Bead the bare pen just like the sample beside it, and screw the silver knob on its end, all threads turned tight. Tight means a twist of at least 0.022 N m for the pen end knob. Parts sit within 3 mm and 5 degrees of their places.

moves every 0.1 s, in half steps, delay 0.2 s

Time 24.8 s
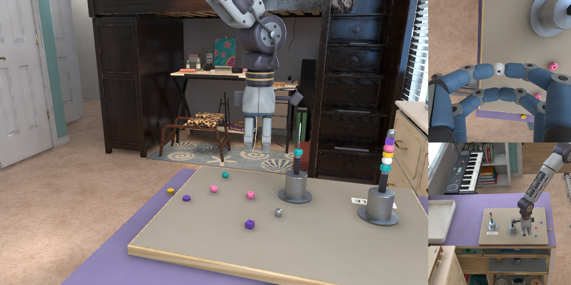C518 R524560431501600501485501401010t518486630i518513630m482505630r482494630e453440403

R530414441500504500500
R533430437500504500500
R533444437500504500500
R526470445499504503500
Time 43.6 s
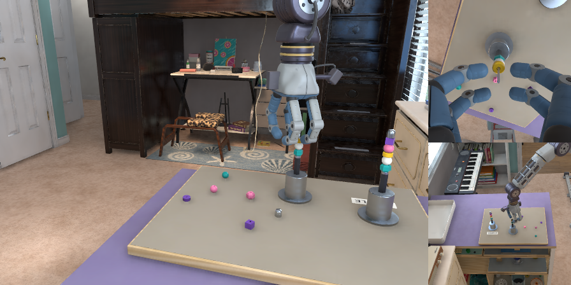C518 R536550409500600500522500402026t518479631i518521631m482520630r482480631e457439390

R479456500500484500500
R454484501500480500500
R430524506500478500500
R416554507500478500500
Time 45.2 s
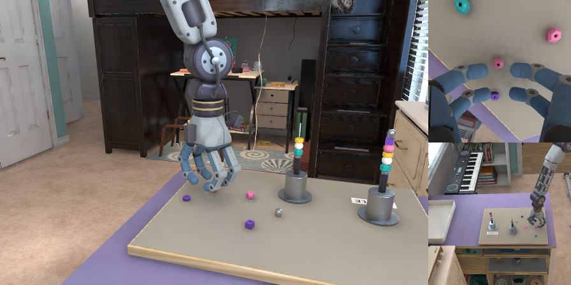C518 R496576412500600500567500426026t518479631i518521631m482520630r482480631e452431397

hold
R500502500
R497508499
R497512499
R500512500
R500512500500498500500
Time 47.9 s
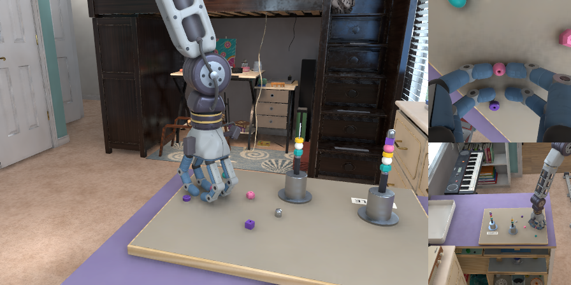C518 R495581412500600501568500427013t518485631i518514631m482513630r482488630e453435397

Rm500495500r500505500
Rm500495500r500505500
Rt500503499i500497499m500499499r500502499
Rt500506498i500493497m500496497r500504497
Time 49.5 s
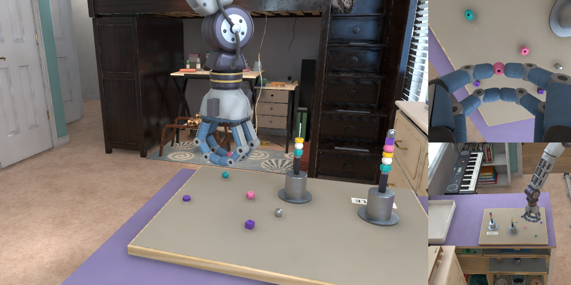C518 R506560409500600500585500448010t518486630i518513630m482506630r482494630e450424393

R581426485500466500500
R585434487500464500500
R585454487500464500500
R581476487500466500500
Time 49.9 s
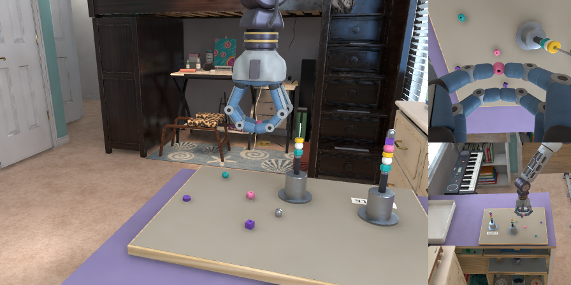C518 R521543407500600500595500470010t518486630i518513630m482506630r482494630e450422389

R566496489500466500500
R545510494500468500500
R522510499500478500500
hold
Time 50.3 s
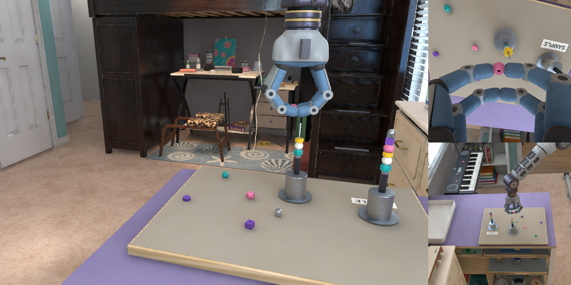C518 R537537404499600500600501495010t518486630i518513630m482506630r482494630e455432387

hold
hold
hold
R503504501
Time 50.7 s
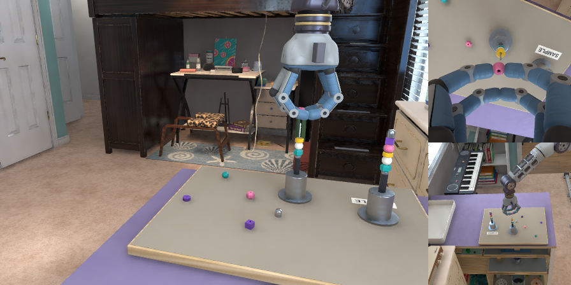C518 R540538404499600500600501504010t518486630i518513630m482506630r482494630e457436387

R505508504
R505512504
R501510502
R500512500
R500512500
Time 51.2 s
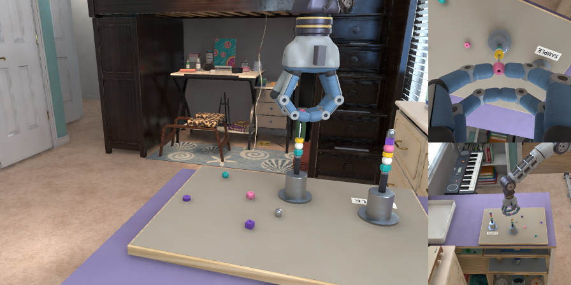C518 R541540405499600500600501504010t518486630i518513630m482506630r482494630e457438387

R500514500
R500512500
R500512500
R500512500
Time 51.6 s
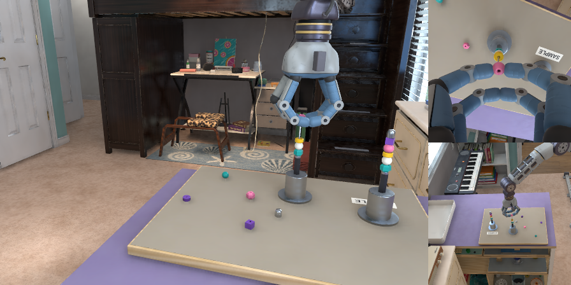C518 R541542405499600500600501504010t518486630i518513630m482506630r482494630e458439387

R500512500
R500512500
R500512500
R500512500
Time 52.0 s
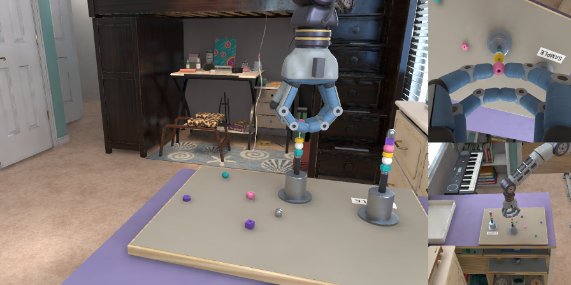C518 R541545405499600500600501504010t518486630i518513630m482506630r482494630e458440387

R500514500
R500514500
R500512500
R501510502
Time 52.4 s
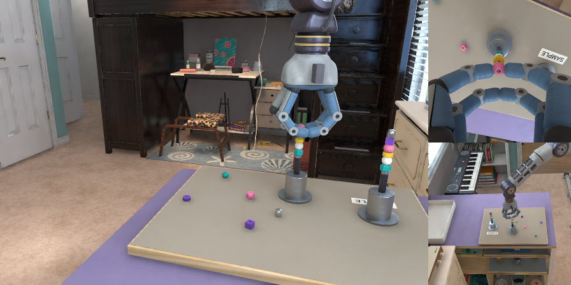C518 R541548405499600500600501504010t518486630i518513630m482506630r482494630e459442387

R501512502
R500512500
R500508500
hold
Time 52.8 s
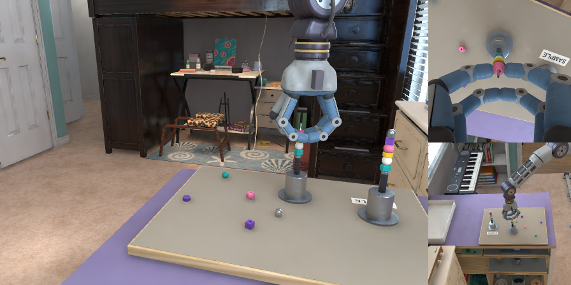C518 R541550405499600500600501504010t518486630i518513630m482506630r482494630e459444387

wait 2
Rt500503499i500495498m500496498r500504498
Rt500501500i500499500m500499500r500501500
Rt500499500i500501500m500501500r500499500
hold
Rt500499500i500501500m500501500r500499500
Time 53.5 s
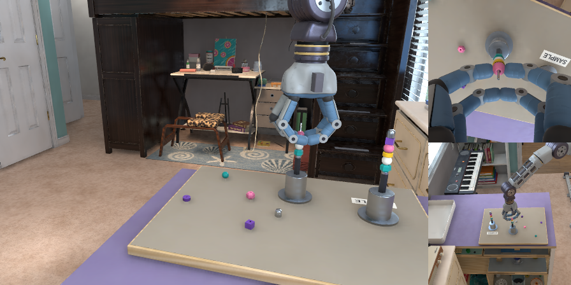C518 R541550405500600500600500504011t518486630i518513630m482507630r482494630e459444387

Rt500499500i500501500m500501500r500499500
Rt500495500i500504500m500504500r500496500
Rt500491500i500509500m500512500r500489500
Rt500493500i500508500r500488500
Rt500498500i500504500
Rt500502500i500499500
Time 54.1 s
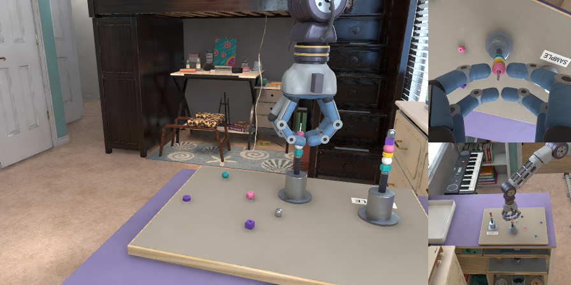C518 R541551405499600500600501504021t518481630i518518630m482511630r482489630e459444387

Ri500498500m500502500
hold
hold
hold
R500488500502500499500t500502500i500499500m500499500r500501500
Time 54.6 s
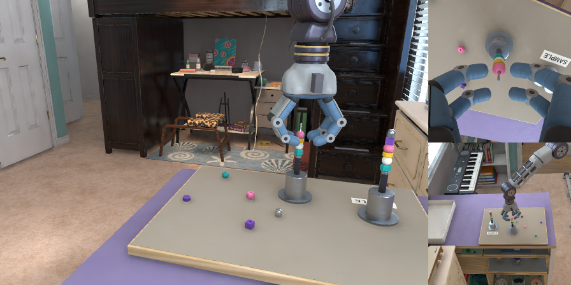C518 R541551405499600500600501504025t518479630i518520630m482520630r482480630e459444387

R499474498502498499500i500498499m500498499r500502499
R500454496501488497500t500504499i500494498m500494498r500506498
R494444490500476500500t500500499i500499500m500499500r500501500
R475454469500470500500t500499500m500501501r500499501
R456474445500468500500
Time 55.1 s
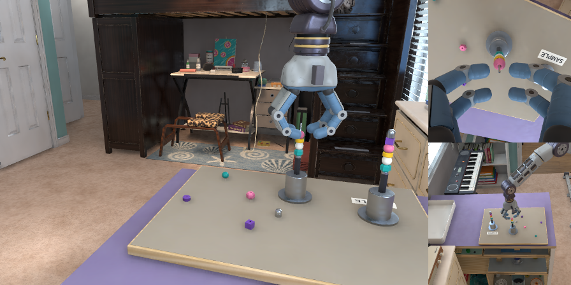C518 R541546404500600501600500507021t518481630i518518630m482518630r482482630e458440387

R444502433500468500500
R443524434500468500500
R446546439498468501500
R452556445498468501500
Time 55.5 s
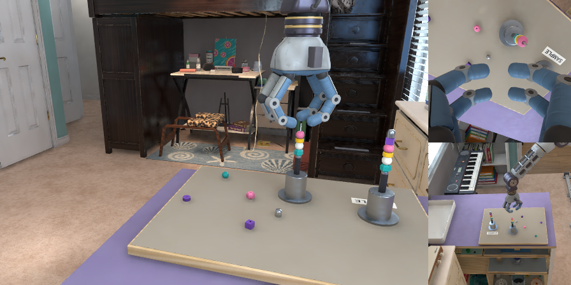C518 R532541394501600501595499531022t518481630i518518630m482519630r482481630e453426380

R459568454500468500500
R464576458500468500500
R471584466500468500500
R475586473500468500500
